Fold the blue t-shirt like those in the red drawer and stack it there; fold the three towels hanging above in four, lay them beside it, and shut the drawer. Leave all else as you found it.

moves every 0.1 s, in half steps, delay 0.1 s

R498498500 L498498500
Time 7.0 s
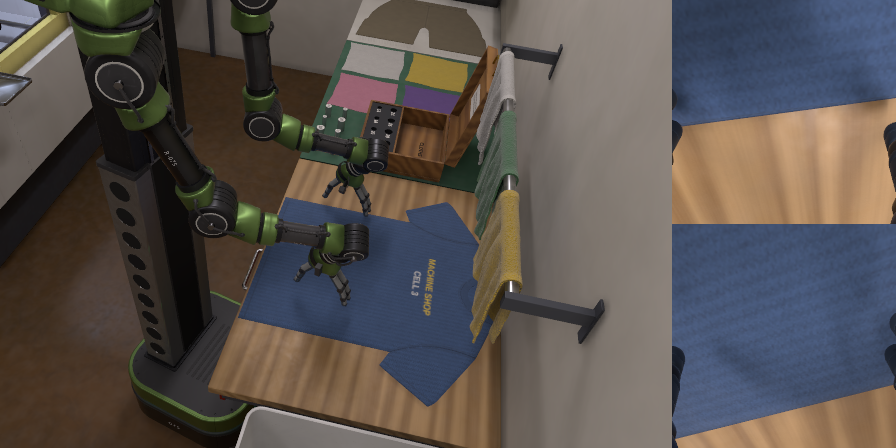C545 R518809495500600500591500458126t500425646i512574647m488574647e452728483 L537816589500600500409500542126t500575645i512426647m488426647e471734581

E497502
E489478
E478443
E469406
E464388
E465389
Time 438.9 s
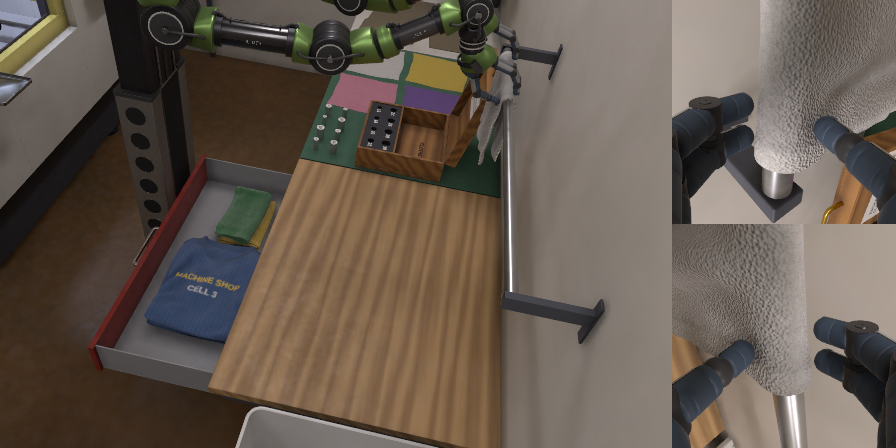C545 R623688560574565483563424487036t500473646i512526647m488526647e511671570 L632688605573567484435574514037t500528646i512473647m488474647e527668643

Rt500505500i500495500m500495500 Lt500495500i500505500m500506500
Rt500505500i500495500m500495500 Lt500494500i500505500m500506500
Rt500505500i500495500m500495500 Lt500494500i500505500m500506500
Rt500506500i500495500m500494500 Lt500494500i500506500m500507500
Ri500494500m500494500 Lt500493499i500506499m500508499
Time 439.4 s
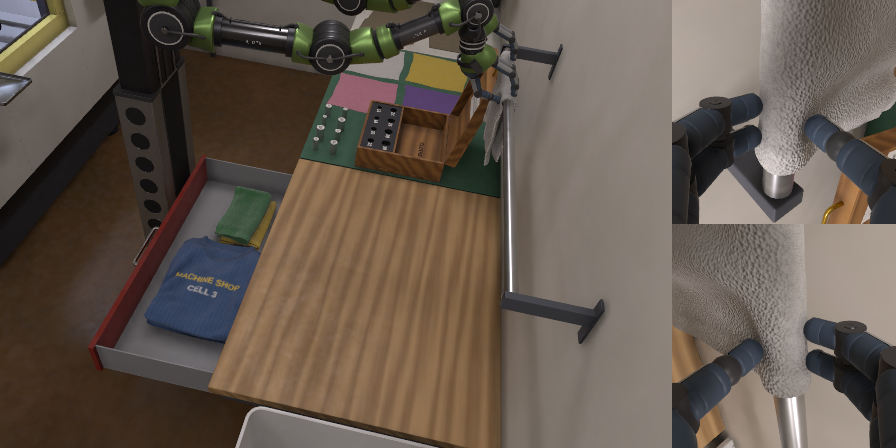C545 R623688560574565483563424487026t500478646i512521647m488521647e511671570 L631688605573567484435574514027t500522646i512478647m488479648e527668643

Rt500501499m500493499 Lt500498499i500507499m500504498
Rt500501499i500493499m500492499 Li500507499
Ri500492499m500492499 Li500507499
Rm500497499 Lt500493498i500504498m500506498
Ri500495499 Lt500489497i500507497m500509498
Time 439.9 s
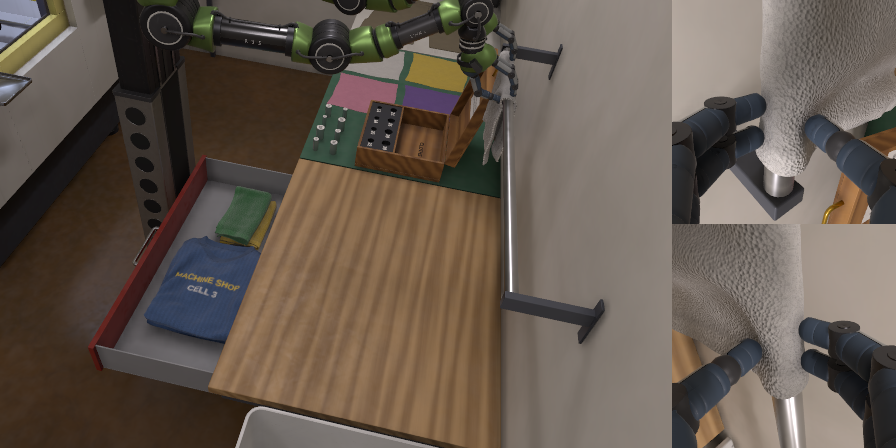C545 R623687560575564483563424487024t500477646i512518648m488518648e511670570 L631687605573567484435574514025t500522646i512480648m488480647e527667643

Rt500506498i500494497m500493497 Lt500485495i500510496m500512497
Rt500511496i500491496m500490496 Lm500511497
Rt500513496i500488496m500488496
hold
Rt500509497i500491497 Lt500494498
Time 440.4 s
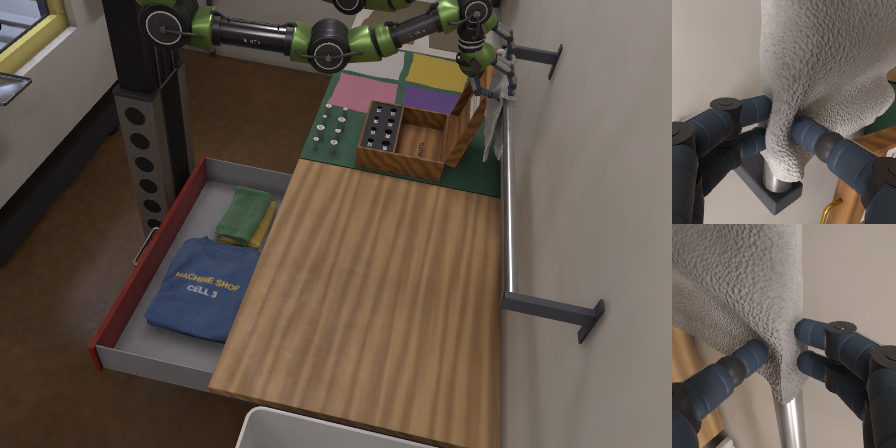C545 R622687561575564483563423487015t500482644i512514646m488514646e511670570 L630687605573567484435575514010t500512643i512485645m488485646e527668643

Lm500507498
Ri500492497m500492497
Rt500507498
hold
Ri500493498m500493498
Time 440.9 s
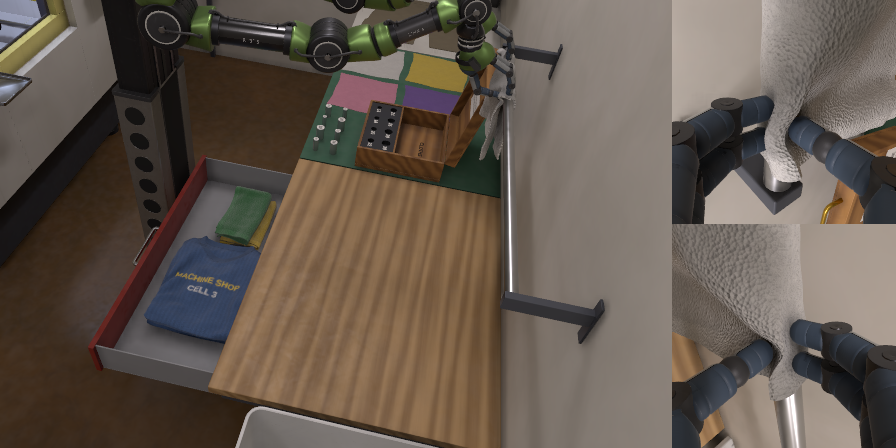C545 R621686561575564483563423487011t500484643i512512646m488512645e511670570 L630687605573567484435575514009t500512643i512486645m488485646e527667643

hold
hold
hold
hold
Li500505499
